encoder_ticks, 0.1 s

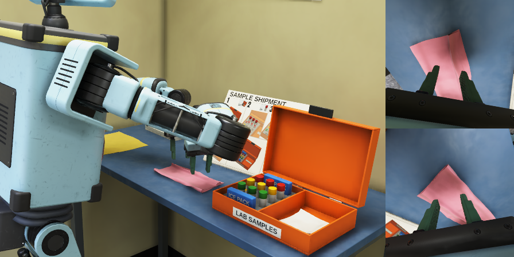R joints 71 41 -79 106 66 -74 -1, 442 -143 65, 13 20 -97, -90 43 -3, 43. L joints 81 12 -88 74 81 -79 -53, 479 7 65, -7 -13 -99, 91 -41 -1, 42. Torso joints 510. Base. Camera -535 -1215 636, 63 72 -28, 76 -65 2
2857,2511,1147,3250,2801,1206,2035,43,2975,2184,1050,2888,2969,1151,1445,42,510,0,0,2048

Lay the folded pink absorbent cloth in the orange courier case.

2839,2514,1156,3294,2755,1201,2168,43,2979,2165,1052,2858,2985,1137,1337,42,510,0,0,2048
